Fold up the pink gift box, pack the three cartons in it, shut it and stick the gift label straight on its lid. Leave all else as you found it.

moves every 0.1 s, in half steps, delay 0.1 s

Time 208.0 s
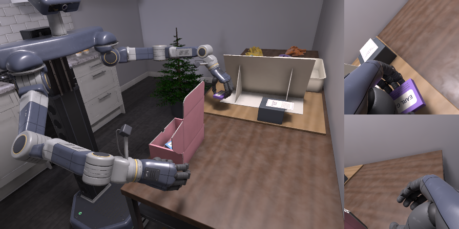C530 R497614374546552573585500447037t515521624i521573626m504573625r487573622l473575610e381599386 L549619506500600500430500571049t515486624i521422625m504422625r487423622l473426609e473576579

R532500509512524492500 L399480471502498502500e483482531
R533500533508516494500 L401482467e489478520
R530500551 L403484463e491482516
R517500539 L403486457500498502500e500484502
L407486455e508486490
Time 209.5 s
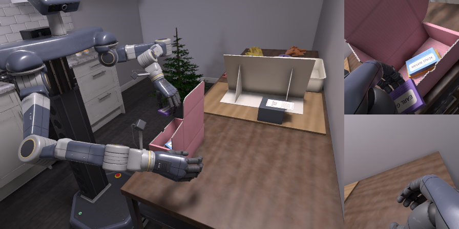C530 R507614382558544568576500435037t515521624i521573626m504573625r487573622l473575610e383603389 L483614457496600502427496568049t515486624i521422625m504422625r487423622l473426609e484565549

L513520412
R498498502 L531522419
L544526435
L548530450
L537548471e495522474
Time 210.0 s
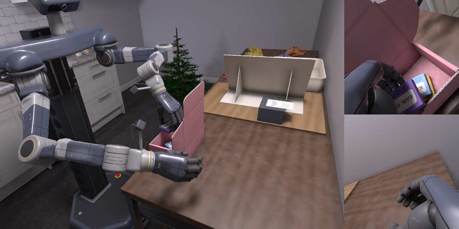C530 R507614382558544568576500435037t515521624i521573626m504573625r487573622l473575610e383603389 L490620435496600503427495568049t515486624i521422625m504422625r487423622l473426609e483569530

L524564487
L510556500t498485498r501502500
L502538504
L500518504
hold
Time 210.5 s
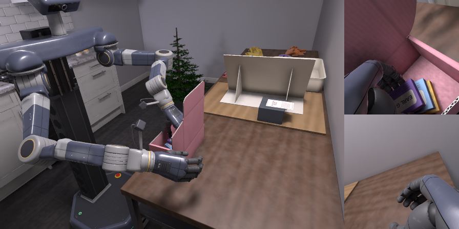C530 R506614382558544568576500435037t515521624i521573626m504573625r487573622l473575610e382603389 L494633432496600502427496568049t514486624i521423625m504423625r488422622l473426609e483575528

hold
Lt501485498m500504500
hold
L500504504
L500508504t501477496i500511499m500505500r500503499
L500514504t502473494i499513498m500506499r500504499
L498518504t502472494i499514498m500507499l500501500
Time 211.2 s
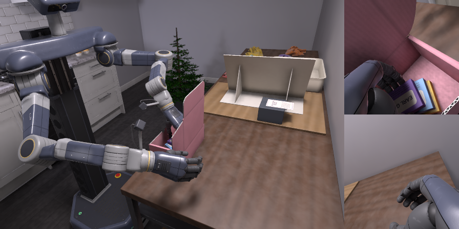C530 R506614382558544568576500435037t515521624i521573626m504573625r487573622l473575610e383603389 L494633432497600501427497568048t514486624i521423625m504423625r488423621l473426609e483576528

L498522504t502472494
L498524504
L498526506
L498528506
hold
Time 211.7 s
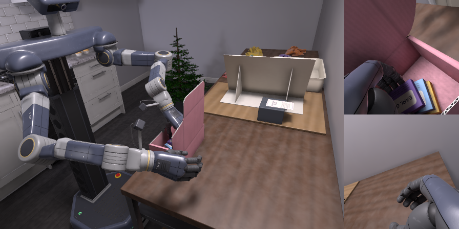C530 R506614382558544568576500435037t515521624i521573626m504573625r487573622l473575610e383603389 L494634431498600501427498568048t514487624i520424625m504424623r488424621l473427609e483576528

L498528506
hold
hold
L498530506
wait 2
R484500513500486500500
R467500527500474502500
R461500531500468502500
R463500535500466500500
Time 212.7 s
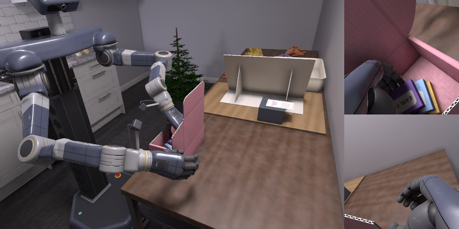C530 R501614386549544575584500445036t515521624i521573626m504573625r487573622l473575610e382604389 L494634431498600501427498568048t514487624i520425625m504424623r488424621l473427609e483576528

R475500537500466500500
R489502540500466500500t501499501e526482501
R501500544500466500500e542474503
R509498546500468500500t502497501e548474508
R511484542502478500500e534480507
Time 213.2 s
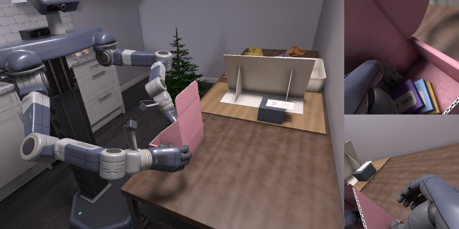C530 R496614398521544587597499477035t513523624i521573626m504573625r487573622l473575610e389600390 L494634431498600501427498568048t514487624i520425625m504424623r488424621l473427609e483576528

R511470536t503497501
R511464530500498502500
R511464530t504498500
R515468532500500500500t504500500
R517472529
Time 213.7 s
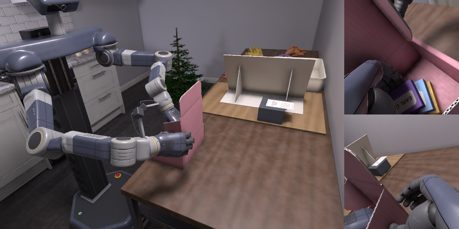C530 R498606405516544588598500482039t514519625i521573626m504573625r487573622l473575610e392597390 L494634431498600501427498568048t514487624i520425625m504424623r488424621l473427609e483576528

R513484520t504502500
Rt503503500
hold
Rt502504499
R502500500t501502499i500499499m500496500r500495500l500497500
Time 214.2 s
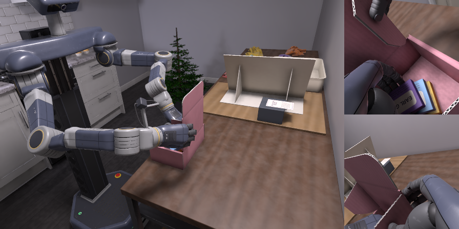C530 R499603409516544588598500482039t516519625i521573626m504573625r487573622l473575610e393596390 L494634431498600501427498568048t514487624i520425625m504424623r488424621l473427609e483576528

R504500500t500502499r500494500l500496500
R508500500t499501500i500499500m500495500r500494500l500496500
R508500500t500509499i500497500m500500499r500498500l500497500
R508502500t501510499i500497500m500501500
R508502500t501510499i500496500m500501500r500499500l500498500
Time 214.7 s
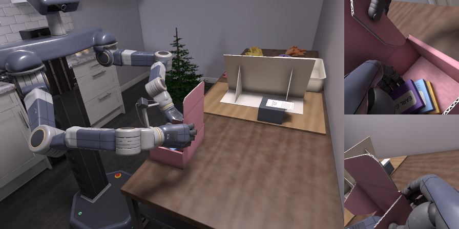C530 R501603408517544588598500482034t515522624i521572625m504570625r487567622l473570610e394596391 L494634431498600501427498568048t514487624i520425625m504424623r488424621l473427609e483576528

R508500500i500496499m500498500l500498500
R508500500i500495499r500498500l500498500
R510502500t500506499m500497500r500498500l500498500
R510502500
R508500500t500506499r500498500l500498500
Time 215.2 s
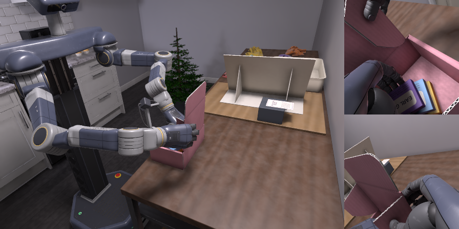C530 R503603408517544588598500482027t516525624i521568625m504567625r487565622l473567610e396594391 L494634431498600501427498568048t514487624i520425625m504424623r488424621l473427609e483576528

Rt500506499i500497500m500499500
Rt500507499m500498500
Rt500508499i500496500r500499500l500499500
Rt501509498i500495499m500498499r500498500l500498500
Rt501510498i500493499m500497499l500498500
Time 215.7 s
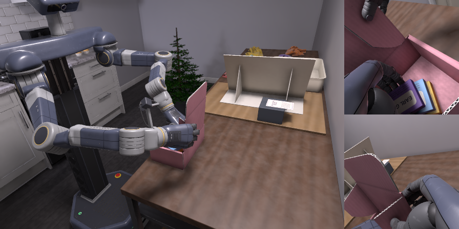C530 R503603408517544588598500482022t516529624i521567625m504565625r487563622l473565610e396594391 L494634431498600501427498568048t514487624i520425625m504424623r488424621l473427609e483576528

Rt501510497i500493498m500497499r500498500l500498500
Rt500510498i500493499m500497500
Rt500510497i500492498m500497500r500498500l500498500
Rt500510498i500492498
Rt501510497i500491497m500497499r500498500l500498500
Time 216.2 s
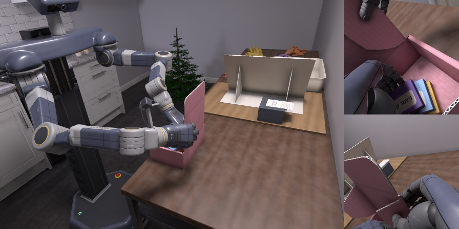C530 R503603408517544588598500482010t516536623i521562624m504560624r487559622l473562610e396594391 L495634431498600500427498568048t514487624i520425625m504424623r488424621l473427609e483576528

R502502496t501510497i500491497m500497499r500498500l500498500
R502504494t501509497m500497499r500498500l500498500
Rt501510497i499491498m500497500
Rt500510497i499491498m500497500r500499500l500499500
Rt500512496i499489497m500496499r500498500l500498500
Rt500514494i500487495m501495498r500497500l500497500
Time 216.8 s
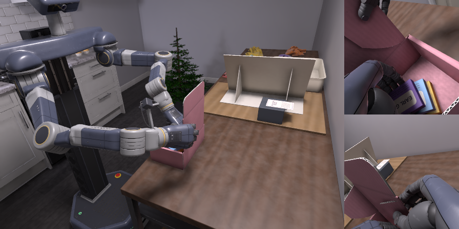C530 R503603408517544588598500482003t517540622i520559624m504557624r487557622l473559610e397594392 L494634431498600500427498568048t514487624i520425625m504424623r488424621l473427609e483576528

Rt500516494i500487495m501495498 L498528506504498504500t502480497i500510498m500505500r500502500
Rt500517493i499486495m500495498 L498522506t500494500i500503500m500502501r500501500
Rt500518492i499486495m500494498l500499500 L498516504t500501500i500499500m500499500r500499500l500499500
Rt501520491i499485494r500499500l500499500 L498508504t500502500i500497500m500497501r500497500l500497500
Rt501521491i499484494m501493497r500498500l500498500 L496498502t500502500i500496500m500496501r500496500l500496500
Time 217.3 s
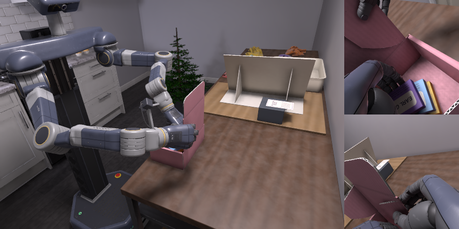C530 R504603408517544588598500482002t517540623i521558625m504555624r487554622l473556610e397594392 L495634431497600502426497568052t514491624i521422625m504424622r488422621l473425609e483576527

Rt501522490i499483493m500493497 L496478502t500503500i500495500m500494502r500494500l500494500
Rt501524489m500492496 L496454502t500505500i500491500m500488502r500491500l500489500
Rt501525488i500482492 L488426506498496498500t501503500m500492502e504460502
L476410513496494494500t501500500e504452506
Rt501527487i499481492m501491496r500499499l500499500 L465404519494492490500e504450510
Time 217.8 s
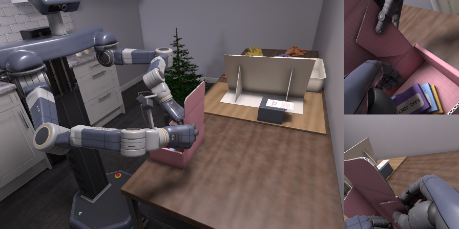C530 R504603407517544588598500481001t517540623i522557625m504555624r487553622l473554610e396594392 L492619432499600500425499566066t515495624i521413625m504413625r488413621l473413609e483569529

Rt501528486i498480492 L457406525492488488500e502452512
Rt501529485i497480491m501490495 L453408528492486486500l500499500e498448504
R496498502498500498500t500531484r500499500 L449408528492486486500e496448500
R492498506496500492500t500532483r501495498 L445410530492486486500e492446494
R486500508492500486500 L441412532492486486500l500499500
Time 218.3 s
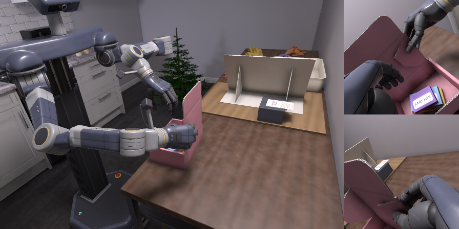C530 R503603407518545588598497481001t517540623i521556625m505554624r487552622l473553610e395595391 L480594439513599492418515555065t515493624i521413625m504413625r488413621l473412609e483554530

R480502513489498482500 L439414532489486484500
R476502515489498478500 L445422530492486486500
R476504515487500476500e466534501 L467454517496492492500
R477506517485500474500e466536505
R475510517483498473500t500530484i499479490m500489494e466542513
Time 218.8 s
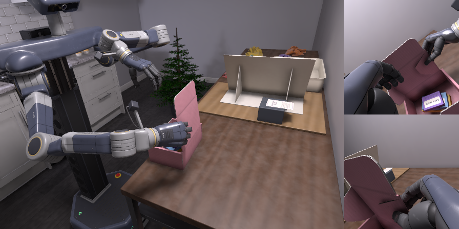C530 R498604410528549582595474482000t518540623i520557625m505554624r488551621l473553610e386604391 L469578444523596487415526546065t515493624i521413625m504413625r488413621l473411609e480545527

R475512519483498471500e469544519
R475516519483500471500e469546523
R475518521481500471500 L498498502
R477520519481498471500
R479520519483498473500
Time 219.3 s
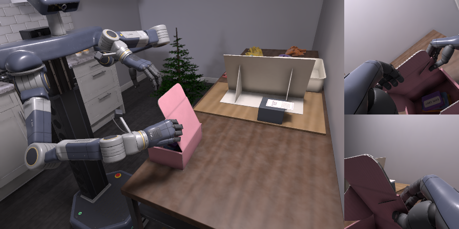C530 R492606413543552574584446489000t518540623i523557625m504553624r488550621l473553610e378617397 L469578444523597488415526547065t515493624i521413625m504413625r488413621l473411609e480545527

R483520517485498476500
R486520514487498478500t498530484 L508500498e500496504
R488520514487498480500 L537496483e500498504
R492518512490500486500 L559492472e502506504
R498514510494500494500 L543496481e500506498
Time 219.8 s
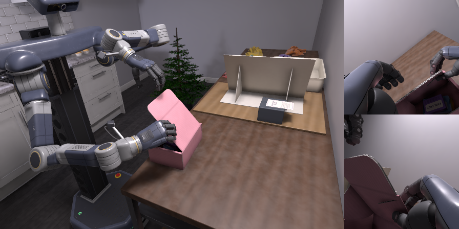C530 R488610415553550568571430495000t518540623i523557625m504554624r488550621l473553610e374624404 L476577440523597488415526547065t515493624i521413625m504413625r488413621l473411609e480545528

L516498495
hold
hold
hold
hold
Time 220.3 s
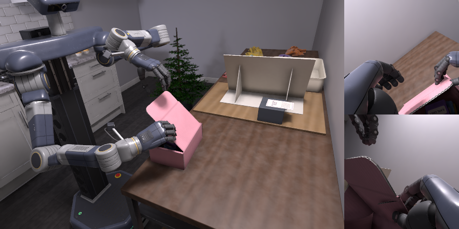C530 R488610415554550568570429496001t518540623i523556625m504554624r488551621l473553610e374624405 L478577440523597488415526547065t515493624i521413625m504413625r488413621l473411609e480545528

Rt497530485m501489494 L500502502
L500502504
hold
hold
L506502498500498500500l500499500
L531516479500494500500
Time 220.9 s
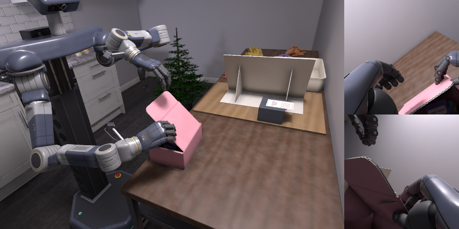C530 R488610415554550568571429496001t518539623i523556625m504554624r488551621l473553610e374624405 L479578440523597488415526546065t515493624i521413625m504413625r488413621l473411609e480545528

R502504504 L555532462500492500500
L545540467500494500500e501522480
L521540483500496500500e502518488
Ri497479490m501488493 L494536502e502516494
R500504504 L474536513498500498500e504516502
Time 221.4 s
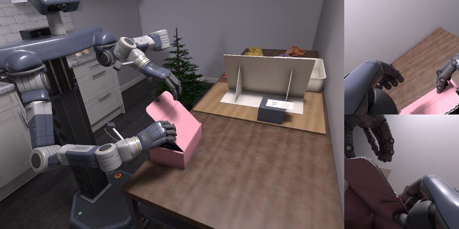C530 R488610415553550568571429496001t517539623i522556625m504554624r488551621l473553610e374624405 L487588433523597490413525542064t515492624i521413625m504413625r488413621l473410609e481550523

R500502504500500500500 L471538517496500496500t500502500e504516504
Rt499532484i500482492 L476542515496500492500t499504500
Rt500533483i501484492r501495498 L484548511496500490500t499506500
L490552506496500488500t498506500
Rt502536481i495489494m501489493 L500552500496500488500t498505500
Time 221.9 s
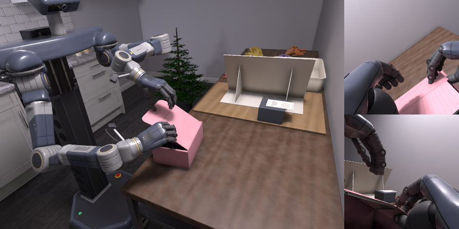C530 R489611416554550568571429497001t513535624i524550623m504553623r487554622l473553610e374625405 L482598436529595486415532541064t516492624i521413625m504413625r488413621l473410609e482556523

Rt504537481i497491495m501489494r501493497 L510550496496500488500e502524494
L522546493496500488500t498503500e500518494
Rt506537481i500491496m498492496 L532538489496500488500e500520494
L538526485496500488500t498501500e500516496
L539516483496500492500t499499500e500510498
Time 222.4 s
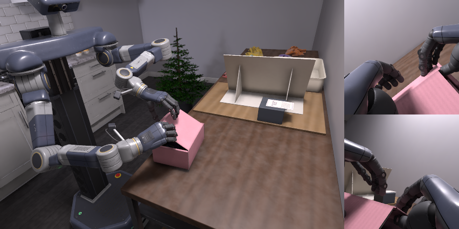C530 R489611415554550568570429496001t512536624i522551623m505553623r487553622l473553610e374625405 L488608433538591482418542539069t514497624i521413625m504413625r488413621l473410609e482561522

Rt507536481i498489495m501490494 L528508489
L512502498498500496500t501496500
Lt502495501
Lt502495501
Lt502495501
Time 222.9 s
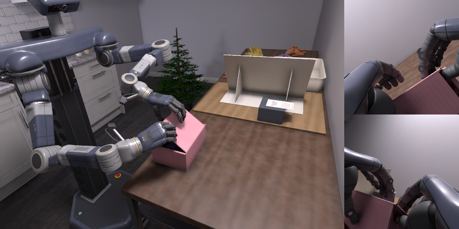C530 R489611415554550568570429496001t513536624i519552624m507553623r488551621l473553610e374625405 L492610431541589481420545539069t513497624i521413625m504413625r488413621l473410609e482561522

Rt507536482m498490495 Lt502495500
R496502506498498498500 L504506500500498500500t502499500i500505500m500505500r500505501l500505500
R494506508496498494500 L508522496500498502500t502501500l500510500
R492512508494500490500 L508532496500500502500t501501500i500505500m500505500r500505500l499504500
R490514508492500488500t509536481 L502524500502500502500i500505500m500505500r500505500l499504500
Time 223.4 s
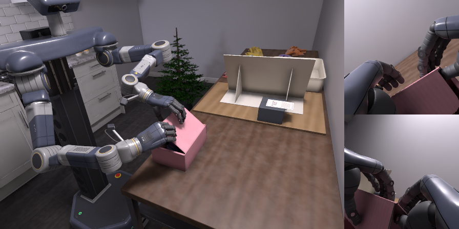C530 R488611415556548567568426497001t513537624i519553624m503552622r488550621l473553610e373626407 L493613430540590481419544539065t514498624i521417625m504417625r488417622l473418609e482564521

R492514508492498488500 L496512504502500504500i500505500m500505500r500504500
R492514508494498488500 L490506504t501490501i500502500m500501500r500504500l500503500
R494512506496500490500 L490504504500500502500t501489501i500501500
R496510506496500496500 Lt501488501i500502500m500501500r500503500l500503500
Lt501491500i500504500r500501500
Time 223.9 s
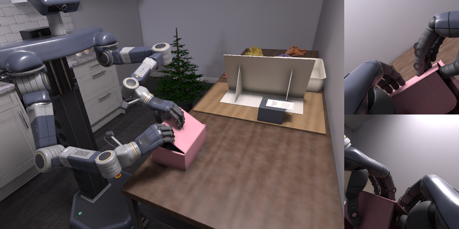C530 R486614416561545565558419501001t514537624i519553624m503552622r488550621l473553610e373629410 L491617431537591483418541540060t514495625i521421625m504420625r488422622l472421609e482565521

Lm500503500
Lt500492500r500501500l500501500
Li500504500m500503500l500502500
Rt507529487i501489496m501492496r500498499 Lm500504499
R502506500498498500500t503512496i500496498m501497498r500499500 L496496504502500504500t500492499i500504499r500501500
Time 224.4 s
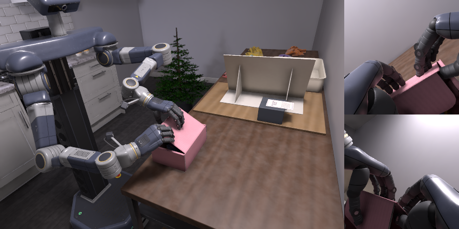C530 R486614416561545565558419502001t514537624i520553624m503552622r488550621l473553610e373629410 L491617431537591483418541539055t514493625i520423626m504422625r488423622l472424609e482565521

R504508496496496494500t500499500i499500500m500501500r500501500l500501500 L490494506502500508500i500504499l500501500
R506510494494496492500t499498500i499502500m500502500r500502500l500502500 L488494506504500508500t501492500i500505500m500504500r500501500l500502500e500488500
R508510490494496492500t499497500i500503500m499504501r500504500l500504500 L490494506504500508500
R506508490494494494500t499497499i500504499m500504500r500504500l500505500 L494496504t500493500i500505500m500505500r500501500l500503500
R504504492494496496500t500490499i500512500m499513501r500511500l500514500 Li500506499
